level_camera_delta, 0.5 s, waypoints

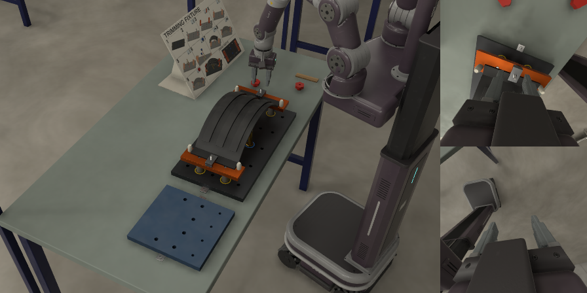R 804 1019 1788, 0 100 1, 67 -1 74, 74. L 156 1172 1584, -1 100 0, 96 1 -28, 43. Base. Camera 1320, 0 69 72, 100 0 0

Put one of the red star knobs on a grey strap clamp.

R500500501500500500500 L496533566500412500505 B500499500
